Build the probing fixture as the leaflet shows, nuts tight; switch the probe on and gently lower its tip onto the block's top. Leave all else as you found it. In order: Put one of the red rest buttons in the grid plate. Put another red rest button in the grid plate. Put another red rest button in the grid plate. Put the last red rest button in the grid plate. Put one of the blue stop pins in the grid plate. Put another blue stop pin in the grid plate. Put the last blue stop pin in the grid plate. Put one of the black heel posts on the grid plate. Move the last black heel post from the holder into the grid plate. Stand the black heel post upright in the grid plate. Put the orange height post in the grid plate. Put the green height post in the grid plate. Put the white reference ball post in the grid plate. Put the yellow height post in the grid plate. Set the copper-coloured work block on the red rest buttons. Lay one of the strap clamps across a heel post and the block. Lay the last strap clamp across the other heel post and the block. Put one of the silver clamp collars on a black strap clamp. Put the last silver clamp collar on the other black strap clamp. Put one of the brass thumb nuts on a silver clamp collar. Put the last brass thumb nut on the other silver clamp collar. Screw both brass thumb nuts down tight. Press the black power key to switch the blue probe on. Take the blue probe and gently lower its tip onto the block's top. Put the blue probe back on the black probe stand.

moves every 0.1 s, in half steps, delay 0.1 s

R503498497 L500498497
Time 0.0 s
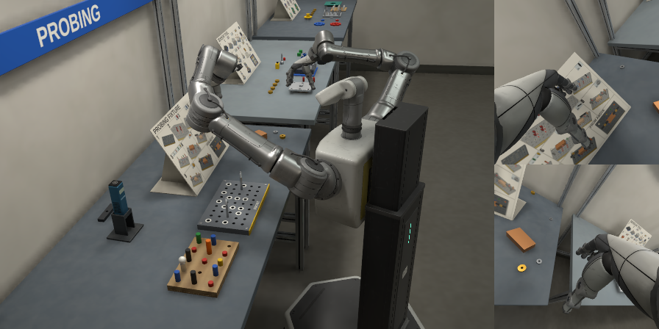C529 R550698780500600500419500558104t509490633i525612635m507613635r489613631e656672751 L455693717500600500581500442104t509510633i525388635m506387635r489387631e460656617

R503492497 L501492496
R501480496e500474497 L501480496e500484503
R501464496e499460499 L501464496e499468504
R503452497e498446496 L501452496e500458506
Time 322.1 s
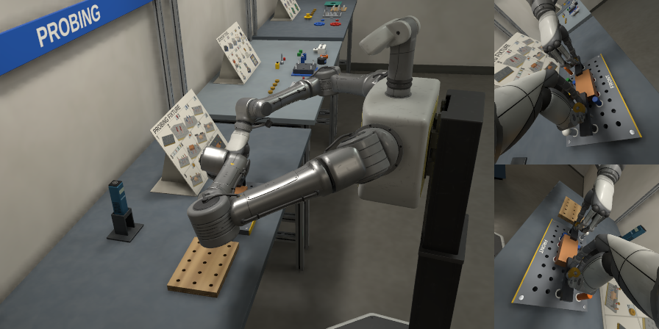C529 R484727643501600500441500419017t516532634i526565634m507568635r489544564e575668706 L472727600500600500489499401017t516466633i525433635m505434634r489456564e473666489

R499498501501560501500t502528489i498491497m500485493r500501497 L500498500500560500500t502469487i498517494m501513494r500499498
R497496503501548501500t502529489m499483493 L501498501501550499500t502471488m501512495r500499498
R497496503500526503500t502529489r500501498 L506498500500526497500t501473489i497518494m501509496r500498499
Rt501517495i499495498m499490496r500501500 Lt501484495i498510497m500504498r500499500
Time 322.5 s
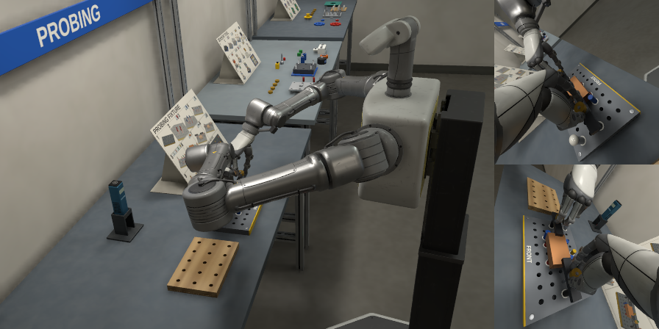C529 R484727643501600499416500446017t516533634i526564634m507569635r489546561e578673706 L471727600500600501454501411016t516466633i526431636m505437634r489455561e471662494

R497498503501498501500t500502500i500499500m501500500r500500501 L507498498499498499500t500498500i500501500m500500499r500501501
R497498503501496501500t500499500i500501500m501501500r500499501 L507498498500496500500t500501500i500500499m500499500
Rm500502500 Li500499500m500499500
Rt500501499i500501500m500502500 Lt500500499m500499500
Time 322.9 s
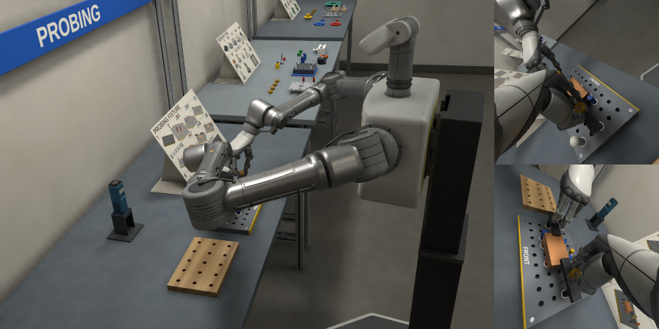C529 R484727643500600500416500445021t515530634i526565635m507570635r489545561e578673706 L472727600500600501455501411020t515469634i526430635m505435634r489455561e471662493

Rt500501499i500501500m500502500 Li500499500m500498500
R501498501t500498499i500504500m500505500 Lt500503500i500496500m500495500
Rt499495500i499508500r500499505 Lt499505500i500495500m501491500r500501504
Ri499509500m500503500r500499506 Lt499506501m502490501r500501506
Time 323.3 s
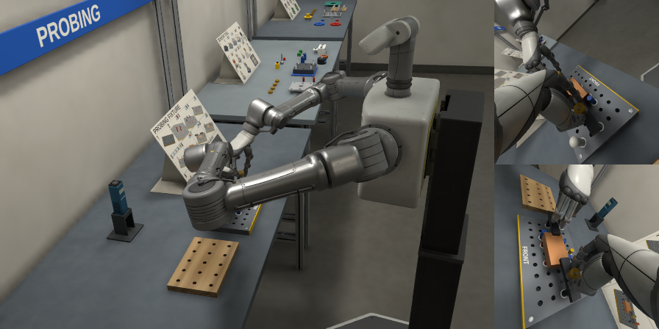C529 R484727644500600500416500446026t515529633i526568635m507574635r489545561e578673706 L472727600500600501455501411025t515471633i526427636m505432634r489455562e471662493

Rt500498501i499506501r500499506 Lt499503501m501495501r500501506
Ri500502501r500499505 Lm501499501r500500506
Rr500499504 Lt500499500r500500504
Rr500500503
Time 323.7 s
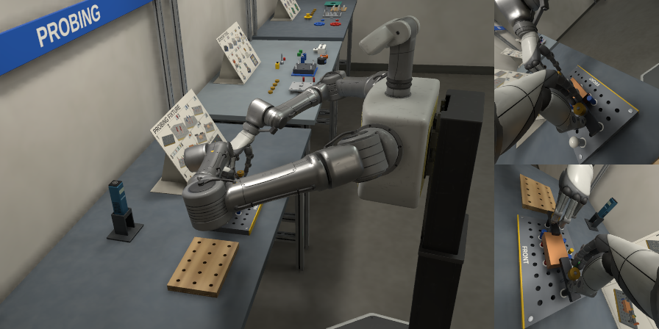C529 R484727644500600500416500446033t514526634i525576636m507575635r489543569e578673706 L472727600500600501455500411034t514475634i526424636m507425635r489456569e472662493

L501498499499486501500
L501498499499456501500
L503498497500434500500e513528468
L506500497501428499500
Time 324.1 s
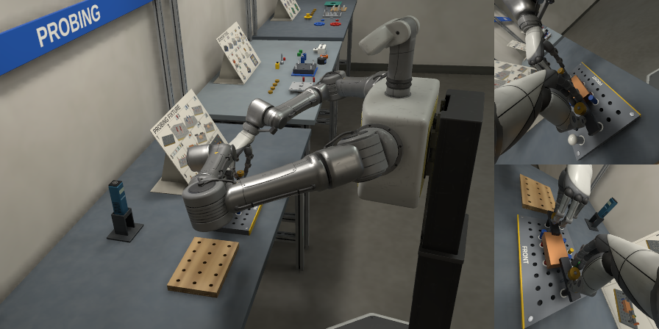C529 R484727644500600500416500445033t515526634i526575636m507575635r489544571e578673706 L472727600500600499476499403033t514474634i526424636m507425635r489456571e473664489

L504500498501426501500t501497500i500504500m500503500
L503500500501426501500t501493500i500506500m500507500
L501498501501440501500t502490500i500506500m500505500
L503498500501468501500t501496500i500506500m500505500
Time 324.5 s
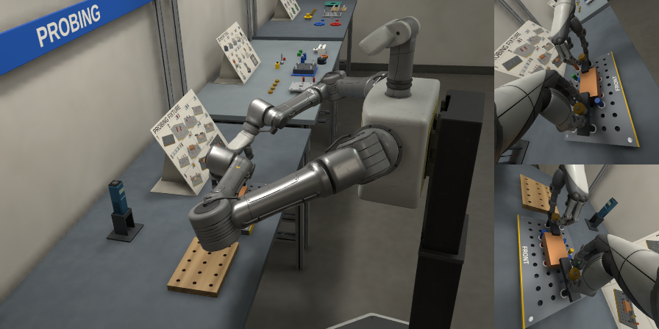C529 R484727644500600500416500446033t515526634i526575636m507575635r489544571e578673706 L472727600501600500529500404025t515470634i526429636m507429635r489456571e476676487

Lt500499500i500502500m500501500
Lt501490497i499505498m500505498r500500499
L503500500t502476491i498511496m499510495r500500497
Lt504464485i497517494m499516493
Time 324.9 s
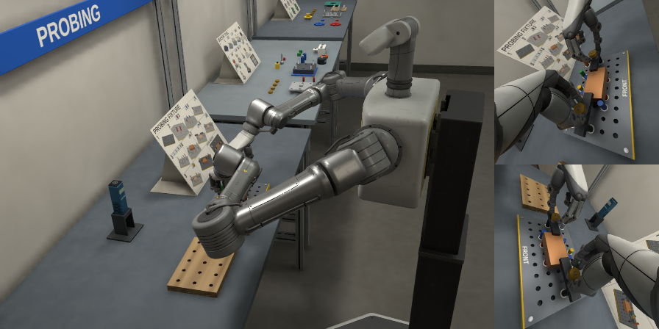C529 R484727644500600500416500445033t515526634i526575636m507575635r489544571e578673706 L472727600500600500537500407020t515469634i526432635m507432635r489456570e477678487

L503498500500512500500t504464484i497517494m499515493r500500497
L501498501500534500500t504463483i497519493m500516493r500500497
L501498501500550500500t504464484m500515493r500500497
L504498501500556500500t504466485i498518493m500513494r500500497
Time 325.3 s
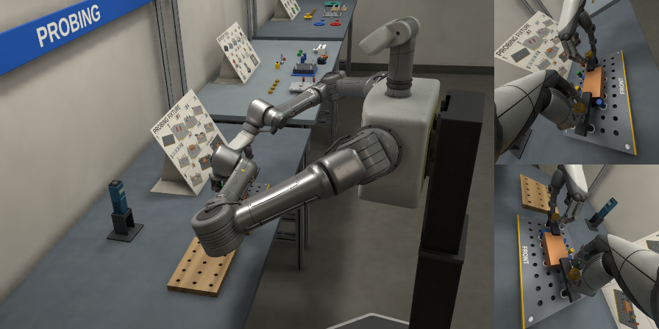C529 R484727643500600500416500445033t515526634i526575636m507575635r489544571e578673706 L472727600500600500521500402017t516466634i525432635m507435634r489456566e475672487

L507498501500558500500t503468487m499511495r500499497
L507498501500560500500t502471488i497517494m500508496r500499497
L507498501500558500500t502473490i497515495m500507497r500499497
L508498500499558499500t502475491m501505498r500499498
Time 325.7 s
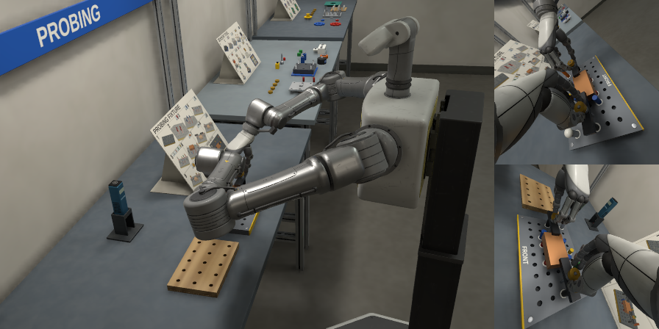C529 R483727644500600500416500445033t515526634i526575636m507575635r489544571e578673706 L471727600499600500478500402016t516466633i526431635m506437633r489455563e472661490

L510496498499548499500t501476491m500503498
L511496499500526497500t501478492m500502499r500498499
L513496498t500487496i498509497m500501499r500499500
L511496497500498500500t500499500i500501500m500499500r500501500
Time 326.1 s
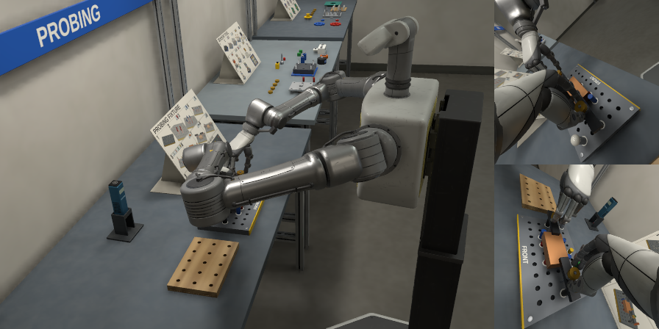C529 R483727644500600500416500445033t515526634i526575636m507575635r489544571e578673707 L471727600500600501454500411015t516466633i526430636m506438633r489454561e471660494

Lt500501500i501500500
Li501500500m500499500
L510498498499500499500i500499500m501499500
L507498498t500500499
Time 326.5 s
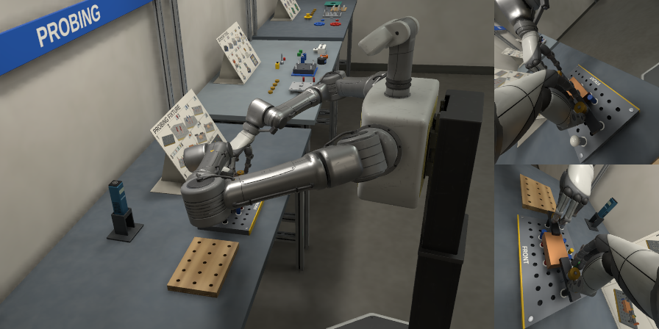C529 R484727644500600500416500446033t515526634i526575636m507575635r489544571e579673707 L471727600500600501455500411020t515469634i526429636m505436634r489455561e471660494

Lt500502500i500495500m501496500
Lt499505500i500495500m501490501r500501505
Lt499506500i500497499m501488501r500501506
Lt499504500r500501506
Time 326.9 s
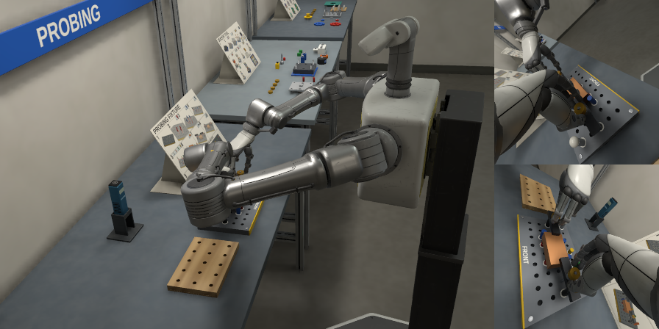C529 R484727644500600500416500446033t515526634i526575636m507575635r489544571e578673706 L472727600500600500455500411029t515472634i526424636m506429634r489456563e471660494

Lt500501501m500498501r500500506
Lt500499500
Lt500499500r500500503
R503490500 L503490497
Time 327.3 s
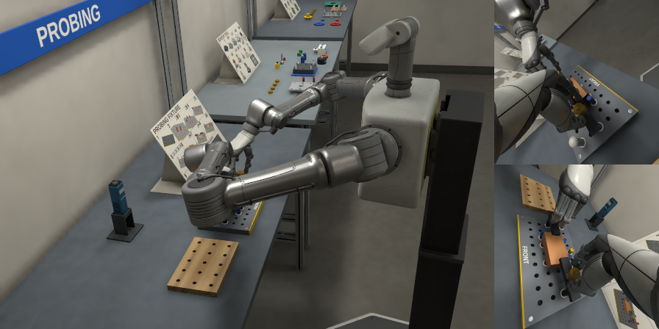C529 R484727644500600500416500446033t515526634i526575636m507575635r489544571e578673706 L472727600500600500455500411034t514474634i526424635m507424636r489456570e471660494

R504476498 L503472497
R507460504t500497500i500502500m500503500 L493456499500496500500t499504500i499497500m500496500
R516446518t499494500i500506500m500506500 L474450498500486500500t499506500i499494500m500494500
R531442534t500498500i500502500m500502500 L453452495500474500500t499503500i500497500m500497500
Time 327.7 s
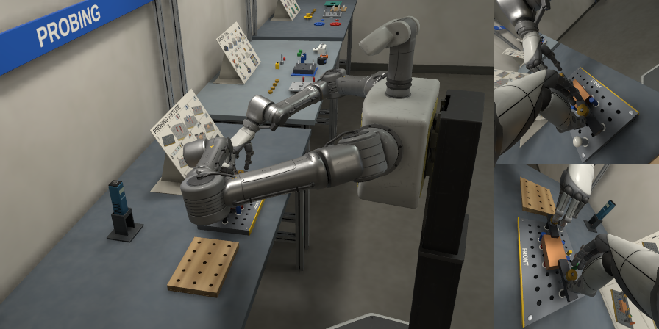C529 R485721645499600500416499446035t514525634i526576636m507577635r489544571e580668709 L470721600500600500458500409037t514476634i526423635m507423636r489456571e471656493

R544446550t499496500i500504500m500503500 L439458496500468500500t499504500i500496500m500496500
R553450561t499496500i500504500m500504500 L436464496500466500500t500502500m500498500
R558456567e571440523 L433470496499464501500t499505500i500495500m500495500
R556464564e567440518 L435472495500464503500t499507500i500493501m500493500
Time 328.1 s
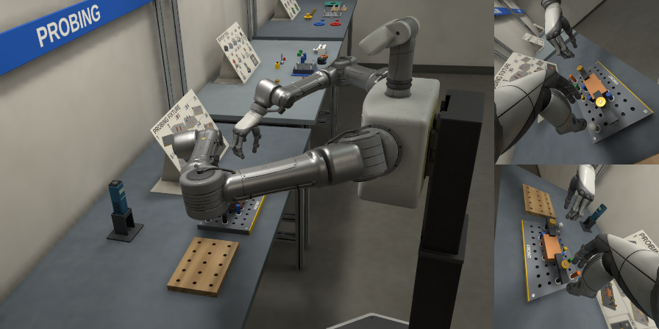C529 R494710656499600500416499446046t513520634i526582636m507582635r489544571e595655714 L457712599501600500481500402046t514480634i525418635m507418636r489456571e471651491

R550468558e560454511 L435474495501464501500
R542476549e548468506 L432476495501464501500i500496500
R533488535e534476504 L432476495500464503500
R521494522 L432478495499464501500
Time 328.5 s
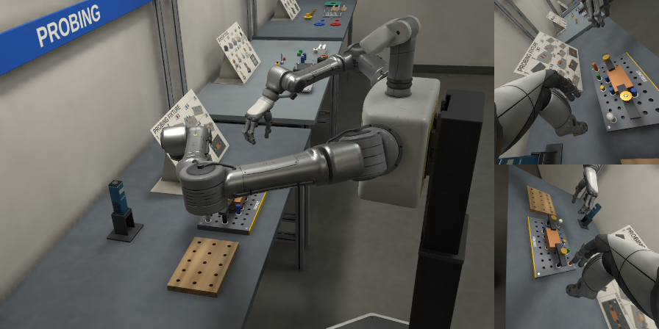C529 R504704668499600500416499446049t513518634i526583636m507584635r489544571e607647716 L442707599500600500508500400059t513486634i526412636m507412636r489456571e471648491

R510496509 L433478496500466500500
L435478495501466501500
L433478493500464503500
L433478493500464503500e494488524
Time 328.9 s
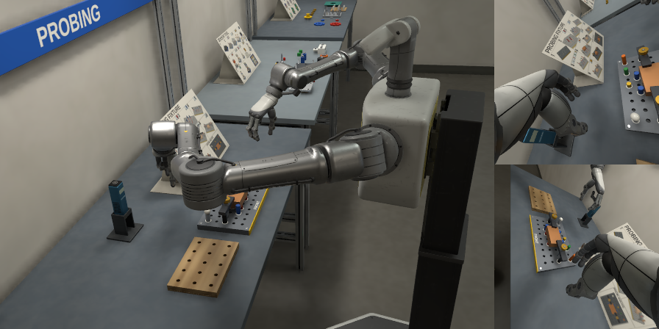C529 R506704671499600500416499445049t513518634i526583636m507584635r489544571e609646716 L426702598501600500535500406059t512486634i526411635m507411636r489456571e470647494

L435480495500464503500
L435480495500464503500
L435480498500464503500
L433480496499464501500
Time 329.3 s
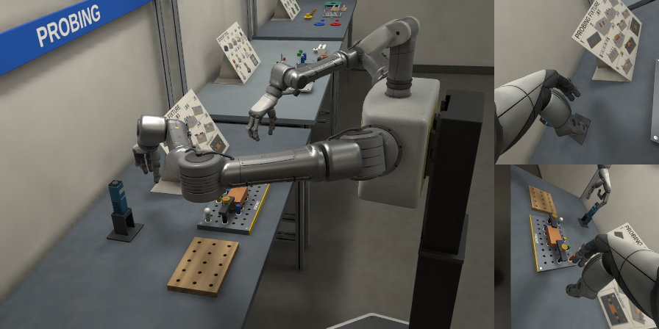C529 R506704671500600500416500446049t513518634i526583636m507584635r489544571e609646716 L411698597500600500559500419059t512486634i526411635m507411636r489456571e469645500

L435480495499466501500
L435480495500466503500
L435482495500464503500
L435482495499464501500
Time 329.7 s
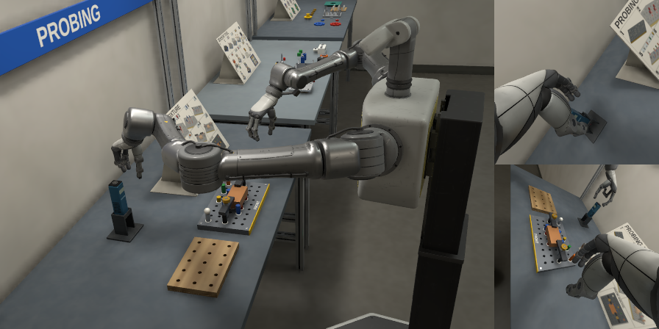C529 R506704671500600500416500446049t513518634i526583636m507584635r489544571e609646716 L396694596501600500578500438059t512486634i526411635m507411636r489456571e468644509

L433482496500464503500
L436482496500466503500e504490579
L442484496497468503500
L456490495497474503500
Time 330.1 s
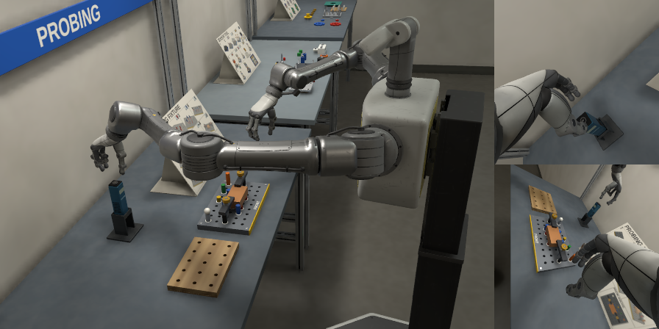C529 R506704671500600500416500446049t513518634i526583636m507584635r489544571e609646716 L381690596501600501592499461059t512486634i526411635m507411636r489456571e469642525

L476508497500486503500
L493516496500494503500
hold
R501498496
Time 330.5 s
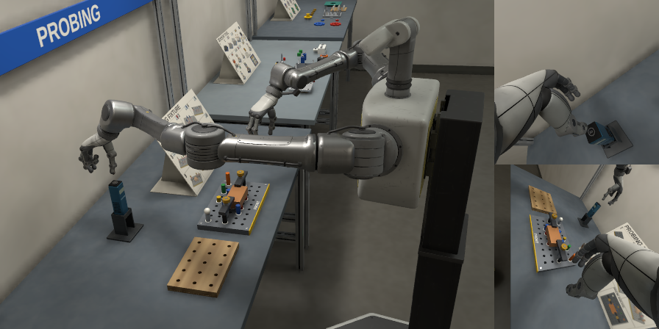C529 R506704671500600500416500446049t513518634i526583636m507584635r489544571e609646716 L376692596501600500595500470059t512486634i526411635m507411636r489456571e469643530

hold
hold
hold
hold
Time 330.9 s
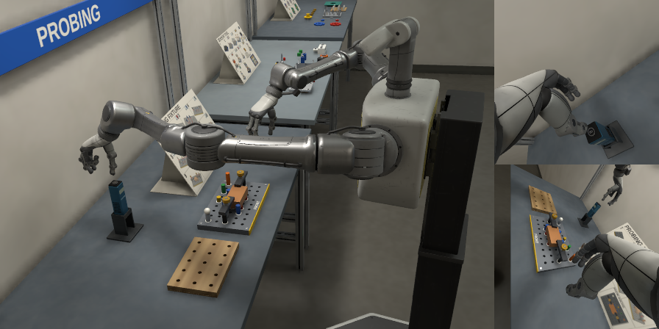C529 R506704671500600500416500446049t513518634i526583636m507584635r489544571e609646716 L376692596500600500595500470059t512486634i526411635m507411636r489456571e469643530

hold
hold
L504498496
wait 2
L505508494
L504516493500498500500
L504522493
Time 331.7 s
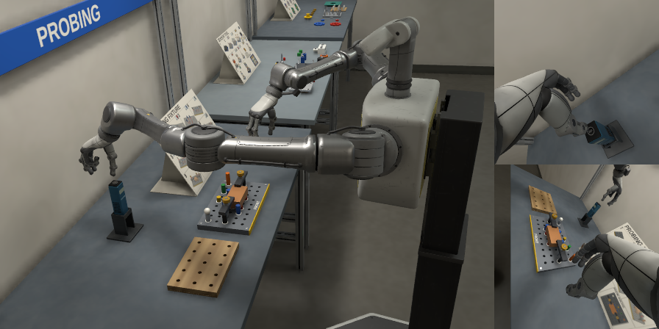C529 R506704671500600500416500445049t513518634i526583636m507584635r489544571e609646716 L376694595500600500596500471059t512486634i526411635m507411636r489456571e469644529

L504524496
L504520496
L503512497
L503508497
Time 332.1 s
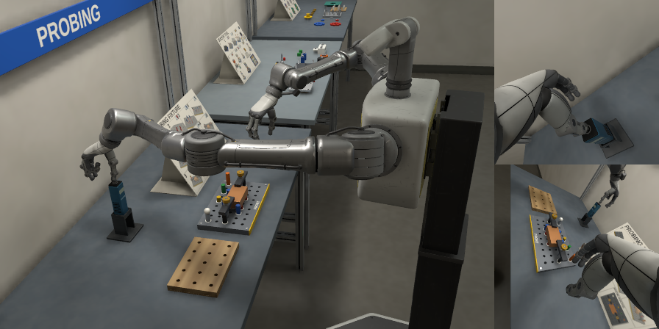C529 R506704671500600500416500446049t513518634i526583636m507584635r489544571e609646716 L376698595500600500596500471059t512486634i526411635m507411636r489456571e469647529

L506506497
L506504497
Lt500501500
L503504497
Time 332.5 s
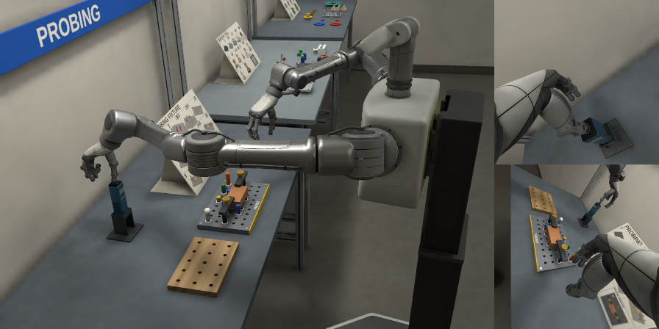C529 R506704670500600500416499445049t513518634i526583636m507584635r489544571e609646716 L376699595500600500596500471059t513486634i526411635m507411636r489456571e469647529

L503502497
L503494497t500502500
L503486497
L504482496
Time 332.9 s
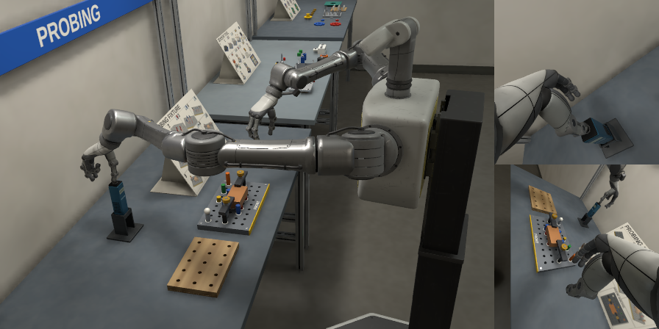C529 R506704671500600500416500445049t513518634i526583636m507584635r489544571e609646716 L376698595500600500596500471060t512487634i526411635m507411636r489456571e469647530

L507480495
L519484491t500499500
L533490484
L541498478
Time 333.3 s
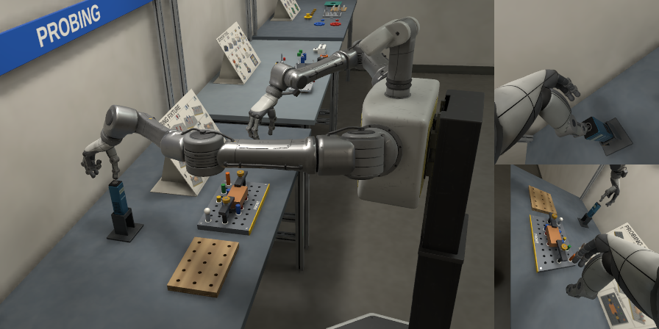C529 R506704671500600500416499445049t513518634i526583636m507584635r489544571e609646716 L379695594500600500596500471060t512487634i526411635m507411636r489456571e468645523

L540502480
L528506487e499500477
L515508492e500502494
L508508497e499502504
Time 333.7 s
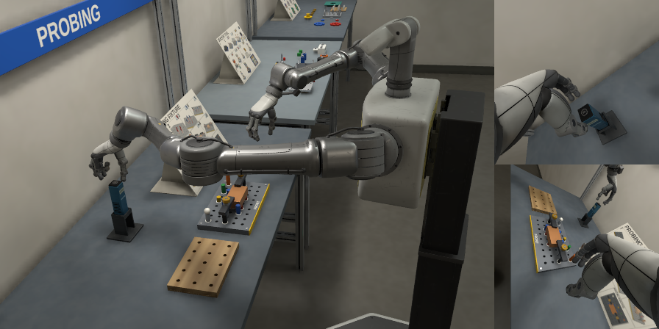C529 R506704670500600500416500446049t513518634i526583636m507584635r489544571e609646716 L385696591499600500596501471060t512487634i526411635m507411636r489456571e468645514

hold
hold
hold
hold
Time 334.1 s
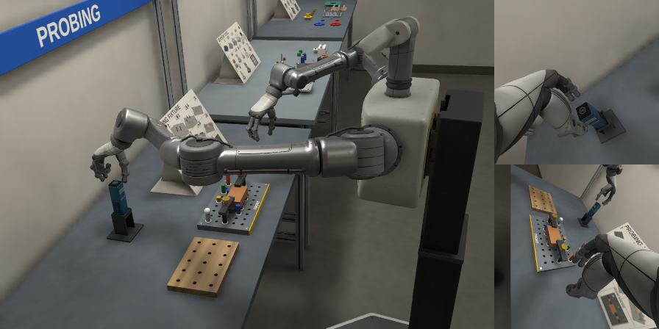C529 R506704670500600500416500445049t513518634i526583636m507584635r489544571e609646716 L385697591500600500596500471060t512487634i526411635m507411636r489456571e468644514

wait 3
L501498499
hold
L501498499
hold
hold
L501506499t500498500i500502500m500502500
L500514500t500496500
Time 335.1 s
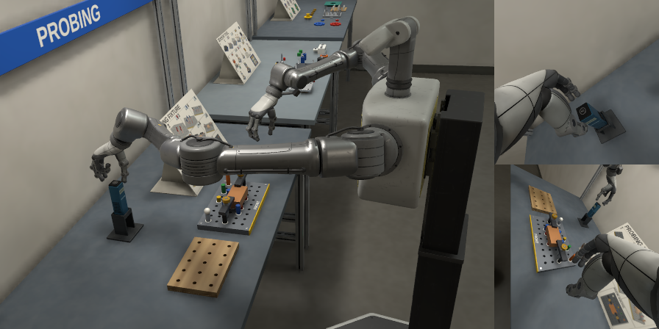C529 R506704670500600500416500445049t513518634i526583636m507584635r489544571e609646716 L385697591500600500596500471060t512487634i526411635m507411636r489456571e468645515

L501522499t501486499i499507500m500507499r500500498
L501526499t500498500i500502500m500503500r500500501
L503524497t500501500m500501500r500500501
L503518497t500496500i500504500m500504500r500500501
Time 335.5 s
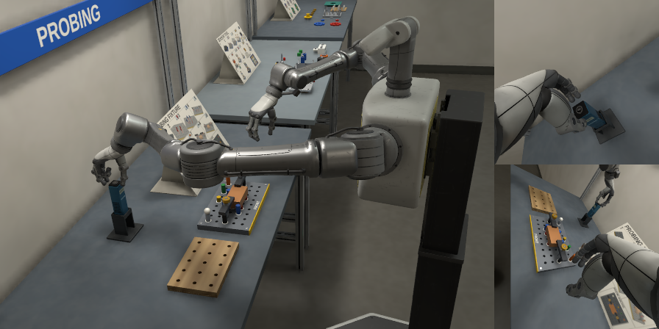C529 R506704671500600500416500446049t513518634i526583636m507584635r489544571e609646716 L385702592500600500596500471047t514479634i525416635m507416635r489456571e468648515

L503510497t500500501i500502500m500502500
L503506497t501496500i500505500m500505500
Lt501496500i500506500m500506500
Li500509500m500509500
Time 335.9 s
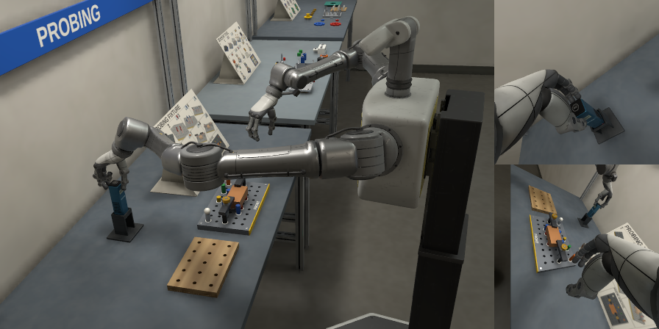C529 R506704670500600500416500445049t513518634i526583636m507584635r489544571e609646716 L385705591500600500596500471043t514479634i525419635m507420635r489456571e468649515

Li500505500m500505500
Lt500501500i500505500m500505500
Lt500494499m500503499
Lt501483496i499507498m500508497r500500497
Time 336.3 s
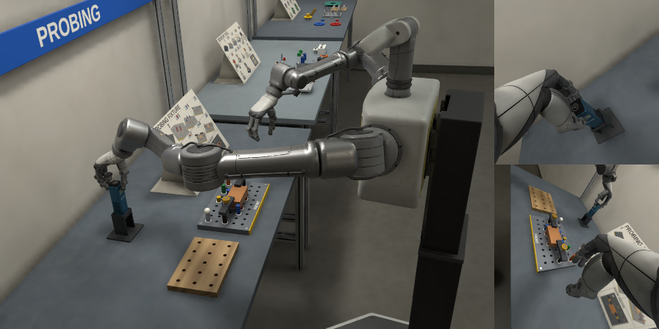C529 R506704671500600500416500446049t513518634i526583636m507584635r489544571e609646716 L385705591500600500596500471034t514477634i525426636m507426636r489456571e468649515

Lt503472492i499511496m500511495
Lt503472491i499512496m499513495r500500497
Lt503472491i499513496m499514495r500500497
Lt502472492r500500497
Lt502473492r500500497
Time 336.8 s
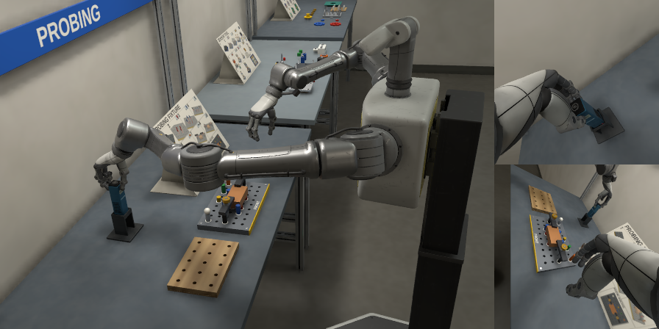C529 R506704670500600500416500445049t513518634i526583636m507584635r489544571e609646716 L385705591500600500596500471030t515473634i526427635m507427635r489456567e468649515

Lt502473492r500499497
Lt502472492r500499497
L503496497t502472492r500499497
Lt502472492r500499497
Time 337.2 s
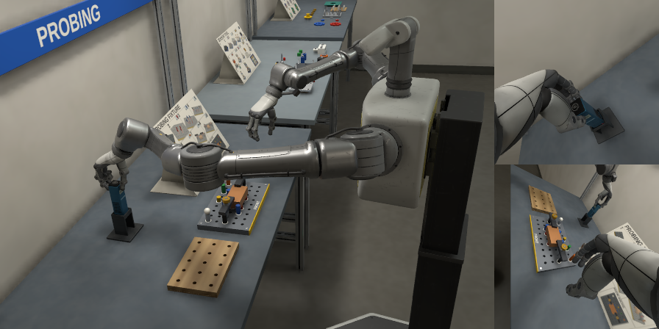C529 R506704670500600500416500445049t513518634i526583636m507584635r489544571e609646716 L385705591500600500596500471030t515473634i526427635m507427635r489455563e468649515

Lt502473492
Lt502473492r500499499
Lt502473492i498513497r500499499
L501488499t502473492
L501474499t502473492
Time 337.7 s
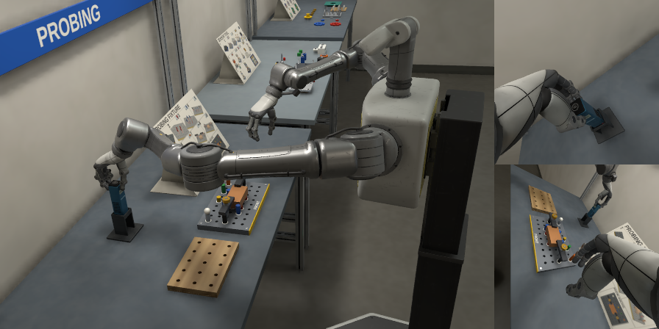C529 R506704670500600500416500446049t513518634i526583636m507584635r489544571e609646716 L385705591500600500596500471030t515473634i526427635m507427635r489454560e468649515

L503452497t502474492m500513495
L504428496t502475492
L513412501t502475492i499512496
L527410506t502475493i499512497e503448500
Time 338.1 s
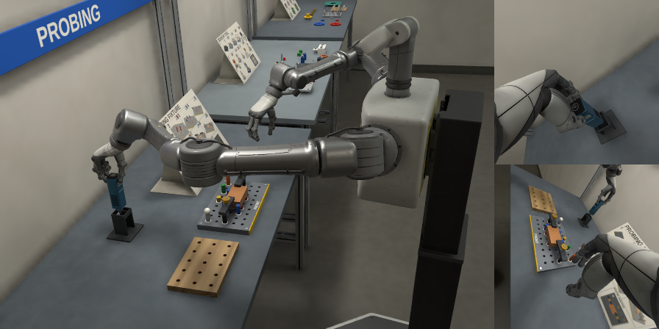C529 R506704670500600500416500445049t513518634i526583636m507584635r489544571e609646716 L385695591500600500596500471031t515473634i525427635m507427635r489454560e468645515

L552424514t502476493e502458491
L582454523t502475493e502474483
L601478529t502476493
L606488532t502476493m499512496
